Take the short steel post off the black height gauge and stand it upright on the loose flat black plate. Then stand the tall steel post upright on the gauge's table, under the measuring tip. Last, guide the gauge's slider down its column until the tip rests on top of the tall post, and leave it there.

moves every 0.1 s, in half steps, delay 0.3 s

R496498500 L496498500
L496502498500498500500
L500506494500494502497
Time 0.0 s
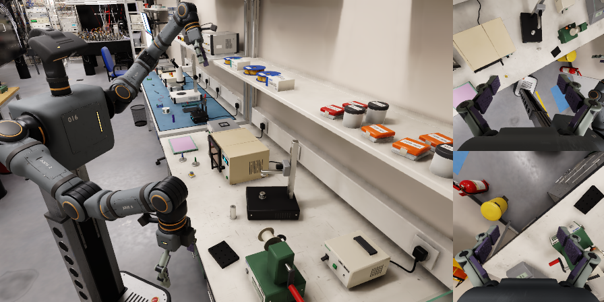C528 R467648374500600500543500590106e398619407 L476558560528591470492471405106e403559601

L505516486498484504500
L511526479497474508496
L516538471495466508500
L520544467495460510497
L522550465493456510500
L524552466493454510497
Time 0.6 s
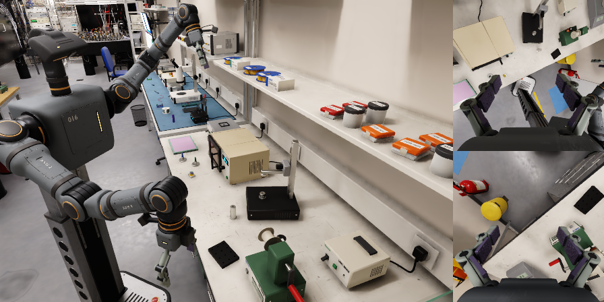C528 R467648374500600500543500590106e398619407 L478560558529591471499470405099e404560601

L524554464493454508500
L522556463494454506497
L522556463492454505500
L522558463490454505497
L522558465490454505500
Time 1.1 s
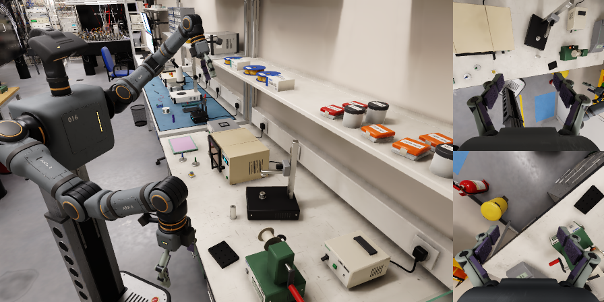C528 R467648374500600500543500590106e398619407 L483571551530592477531467411094e410565600

L522560465490456503496
L520560465490456501500
L520562465490454499497
L520562465488454499500
L520564467488454499497e527552488
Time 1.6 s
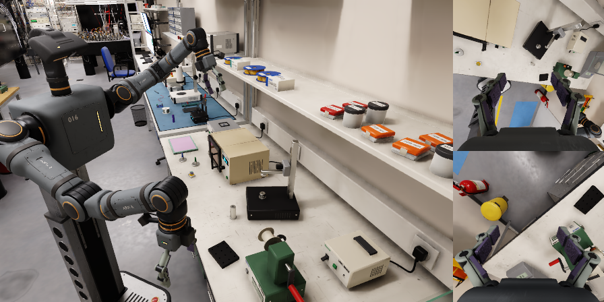C528 R467648374500600500543500590106e398619407 L489583544533592481560464428084e416572599

L518564467486456499500e527558486
L518564467484456497497e529562486
L518564467484456495500
L516564469482456495497
L514564469482458495500
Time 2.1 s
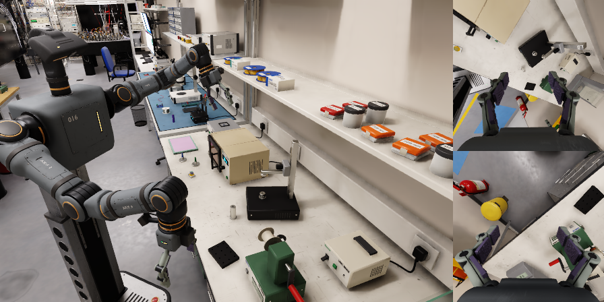C528 R467648374500600500543500590106e398619407 L495597536539591486579459455078e423582597

L514564471480458495497
L514564471480458493500
L516564473478458493497
L514564473478460493500
L514562475476460492497
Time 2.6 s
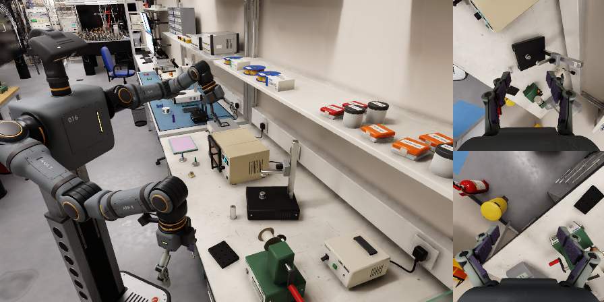C528 R467648374500600500543500590106e398620407 L500611529546588488587453487068e426594594

L512560475475462490500
L512560477475462490500
L513560479473464490500
L513560479470464492500
L513560479470464492500
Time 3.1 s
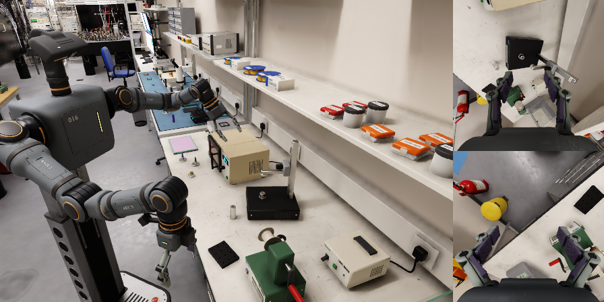C528 R467648374500600500543500590106e398620407 L504625524554583489583449522062e427609589

L513560479470464494497
L513560479468466494500
L513558479468466494500
L513558479468468494500
L516556477468468496500
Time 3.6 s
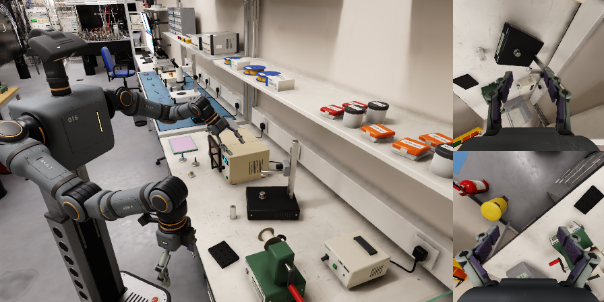C528 R467648374500600500543500590106e398620407 L508638519562577488570452553062e423624584

L518558477466468496500
L520558475466466496500
L520560475466466496500
L520560473468466498500
L522560471468466498500
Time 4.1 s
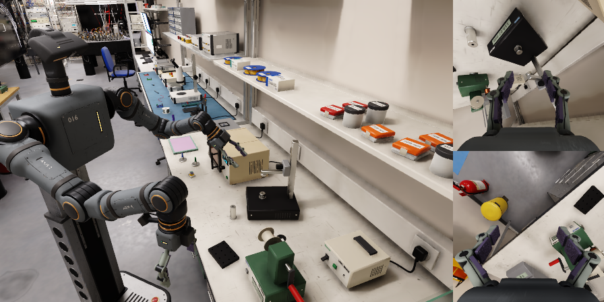C528 R467648374500600500543500590106e398620407 L512651514568572486553466578059e417639573

L522560467468466498500
L522558465470466496500
L520556465474466496500
L516544471478472497500
L510532477484480497500
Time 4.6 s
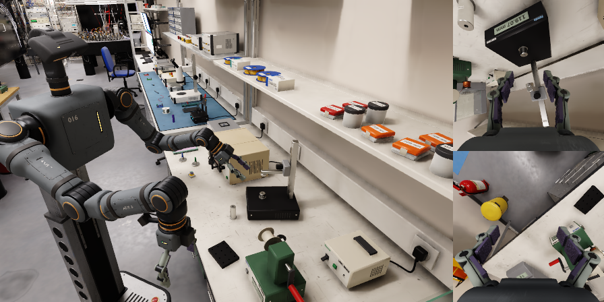C528 R467648374500600500543500590106e398620407 L517664509573567487531486594059e410650558

L505516486492488497500
L500506494
hold
hold
hold
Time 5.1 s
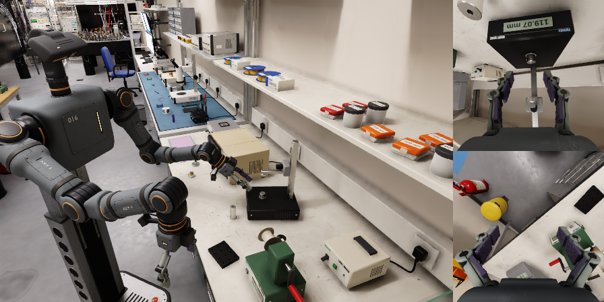C528 R467649374500600500543500590106e398620407 L521674503576564491512500599059e407655545

hold
hold
L496496502
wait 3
L500498502
L506506502
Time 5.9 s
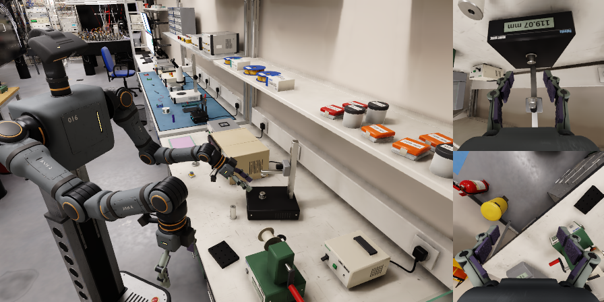C528 R467648374500600500543500590106e398620407 L521674503576564492511500599059e406655544

L516516503
L532534504
L548546505
L556554504
L556550502
L544538499
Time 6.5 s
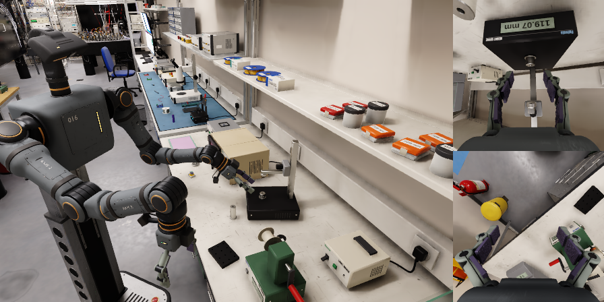C528 R467648374500600500543500590106e398620407 L524677503576564492511500599059e408655544

L530524498
L514512499
hold
hold
L496498500498500500460
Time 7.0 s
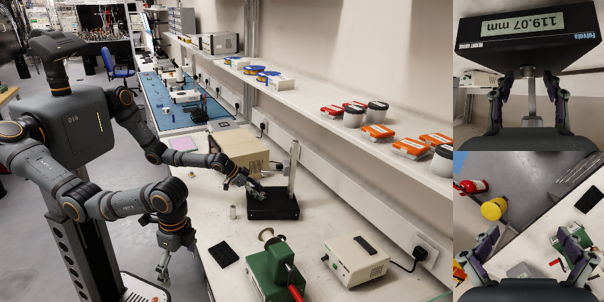C528 R467649374500600500543500590106e398620407 L535686503576564492511500599059e415653540

L496498500500500500460
L498498500500500500460
L498496500
L498496500500500500460
L496496500500500500460
hold
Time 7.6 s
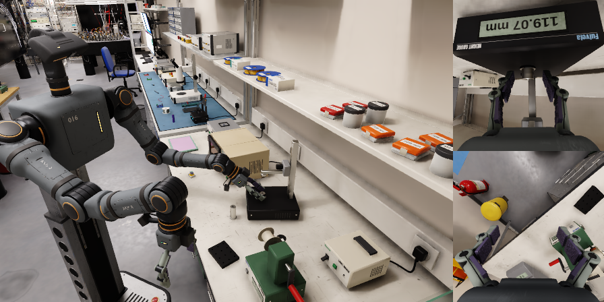C528 R467648374500600500543500590106e398620407 L535687503576564491511500599052e416653539

hold
hold
hold
L490488501
L478476501
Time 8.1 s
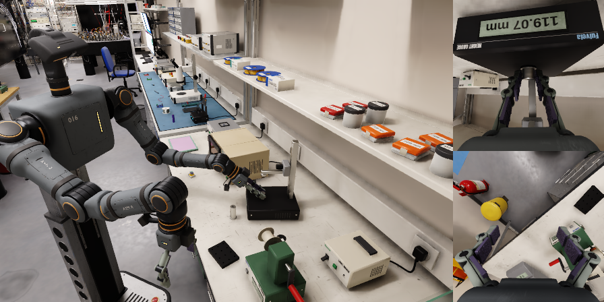C528 R467648374500600500543500590106e398620407 L535687503576564491511500599027e416653539

L460460491500506498500
L447452478500512498500
L443462456500524500500
L444478434500534500500
L447494416498544500500
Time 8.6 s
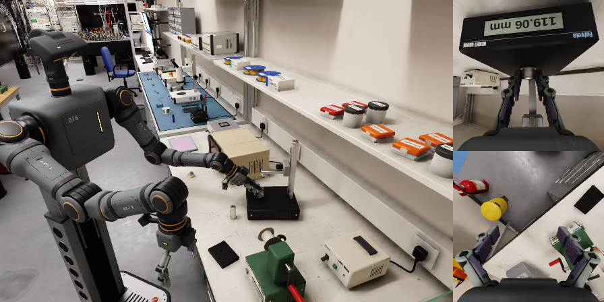C528 R467649374500600500543500590106e398620407 L532684503576564491512500599027e414653540

L446502406498548500500
L446502404498550500500
L444500402500550500500
L444500404500550500500
L444500404500550500500
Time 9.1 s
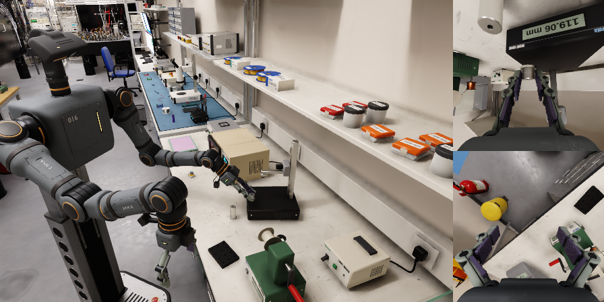C528 R467648374500600500543500590106e398620407 L521680490572564474535500594027e407656540

L444500404498552500500
L444502404498552500500
L444504404498550500500
L444506404498550500500
L444514408500548500500
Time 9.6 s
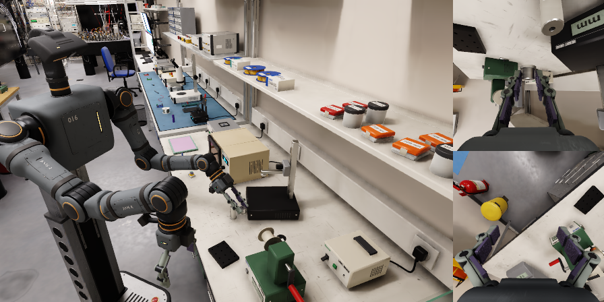C528 R467648374500600500543500590106e398620407 L510681470558564450565499576027e404657533

L446528410500548500500
L450544414500546500500
L455554423498542500500
L464550439498532500500
L475538458500522500500
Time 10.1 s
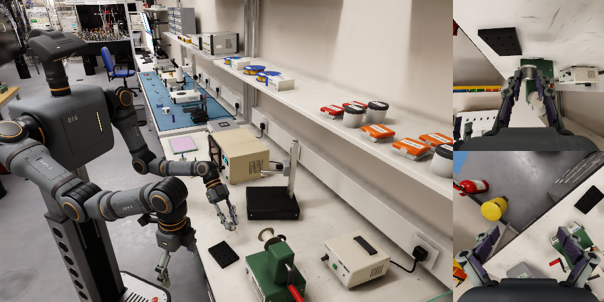C528 R467648374500600500543500590106e398620407 L499684450538564433587500549027e404656523

L485520479500512500500
L491506491
hold
hold
hold
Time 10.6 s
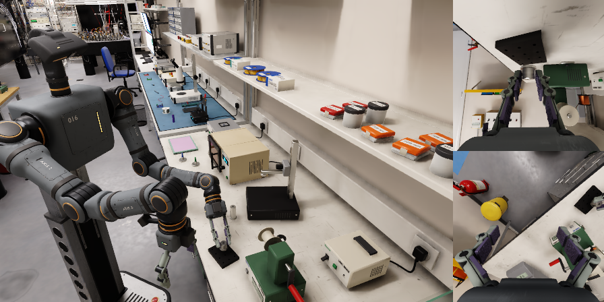C528 R467649374500600500543500590106e398620407 L493693438522564426596500528027e407654517

L500508502
L500516502
L500522502
L498522502
L498518502
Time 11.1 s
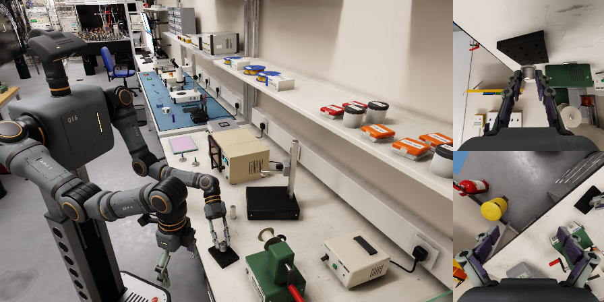C528 R467648374500600500543500590106e398620407 L492694438521564426596500528027e407654517

L496514502
hold
hold
hold
L498500500500500500533
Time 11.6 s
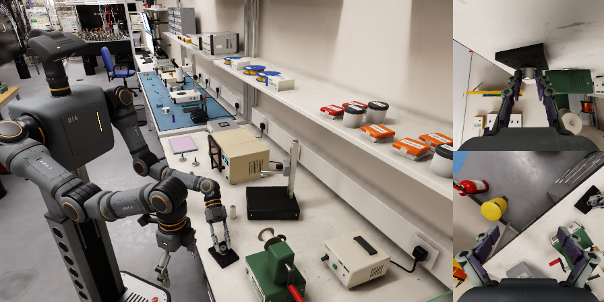C528 R467648374500600500543500590106e398620407 L493699438521564426596500528027e408654517

hold
hold
hold
hold
hold
hold
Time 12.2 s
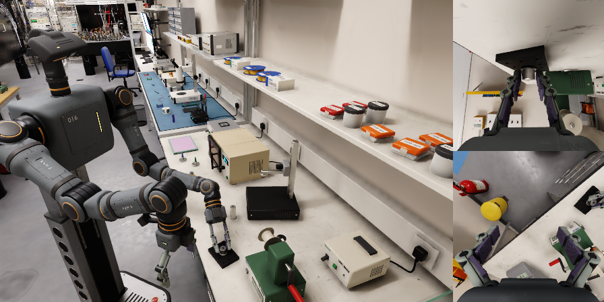C528 R467648374500600500543500590106e398620407 L492699438521564426596500528034e408654517

hold
L498496502
L498486504
L497472508
L495450516500498500500
L494432524500496500500
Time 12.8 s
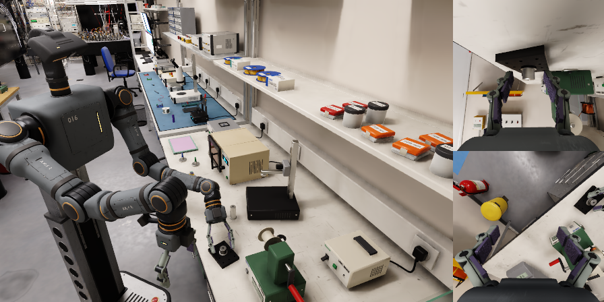C528 R467648374500600500543500590106e398620407 L493699438521564426596500528060e408654517

L494434534500488500500
L495450546502478500500
L494472558502468500500
L496486568502462502500
L495494574502458502500
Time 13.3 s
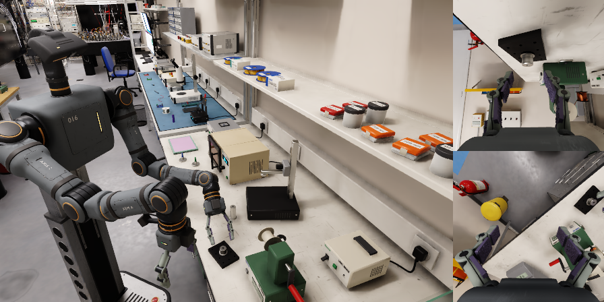C528 R467648374500600500543500590106e398620407 L492689441523564427595500530060e405655519

L497496578502456502500
L497496578502454500500
L497496578502454500500
L497496578502454502500
L497496578504454502500
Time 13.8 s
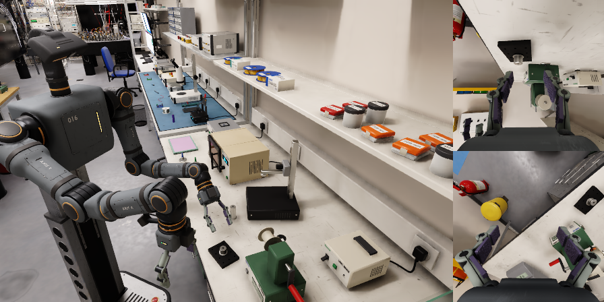C528 R467648374500600500543500590106e398619407 L491686454541565436584500554060e395659526

L497498578504454502500
L497498578502454502500
L495498580502454502500
L495496580502454502500
L495496576502456502500
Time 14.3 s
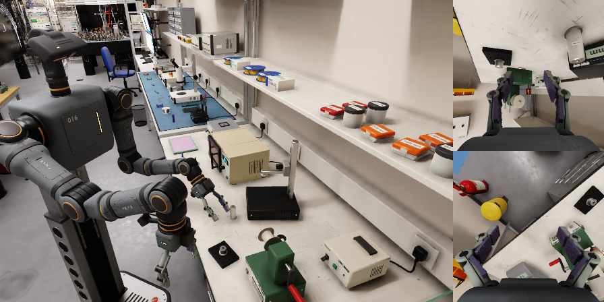C528 R467648374500600500543500590106e398619407 L491685471558567454562500579060e384660531

L496496568502460502500
L497498552502470502500
L498498536502478500500
L499500520502488500500
hold
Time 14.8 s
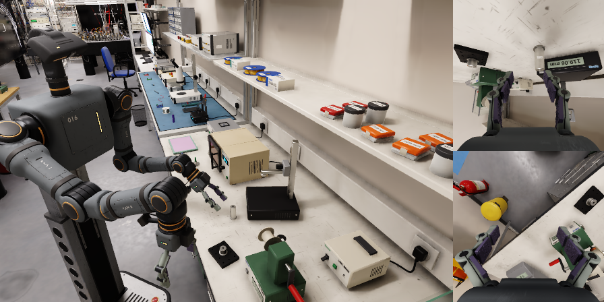C528 R467648374500600500543500590106e398619407 L490685487568568474534501594060e378659536

hold
L498498500
hold
L500498500
L506504498
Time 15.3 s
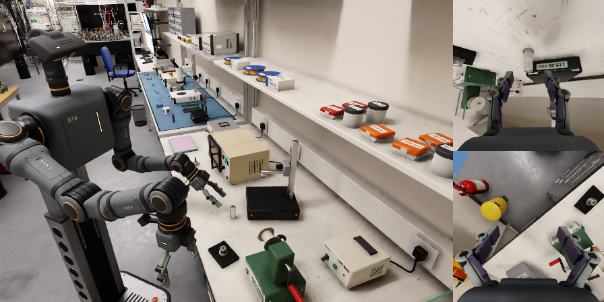C528 R467648374500600500543500590106e398619407 L490685491570569482525500597060e377659536

L514514497
L529530492
L541542489
L547548487
L547546489
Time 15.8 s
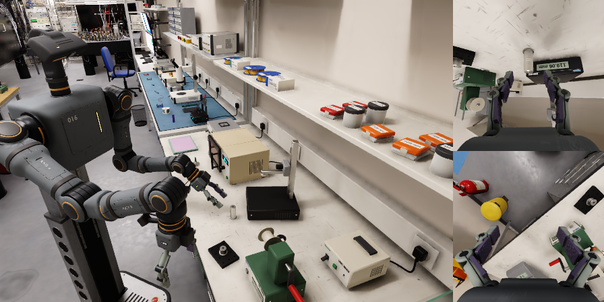C528 R467648374500600500543500590106e398619407 L491686491570569482525500597060e378659536

L537536492
L524524496
L510512497
hold
hold
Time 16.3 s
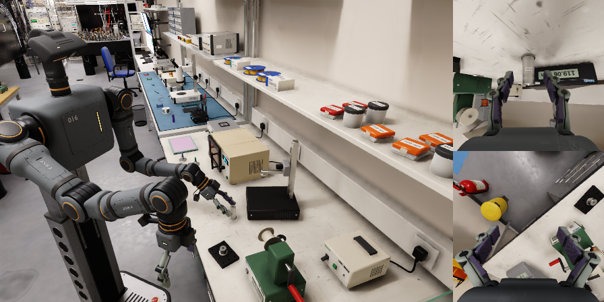C528 R467649374500600500543500590106e398619407 L501696488570569482525500597060e386660534

L498498500500500500460
L498498502500500500460
L498498502500500500460
L498498502500500500460
L498498502500500500461
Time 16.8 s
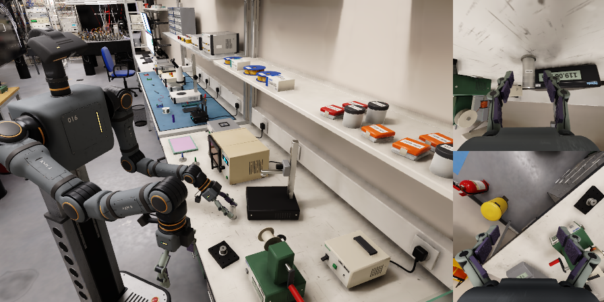C528 R467648374500600500543500590106e398620407 L502697488570569482525500597056e388660533

hold
hold
hold
L498486500
L498470500
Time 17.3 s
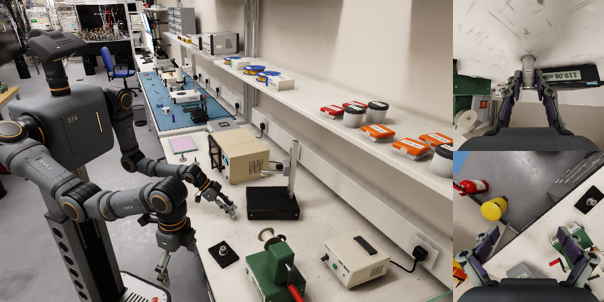C528 R467648374500600500543500590106e398619407 L502697488570569482525500597027e388660534

L498438500
L500412502
L511396509500498500500
L529398520500496500500
L559420540500492498500
L586446556500490498500
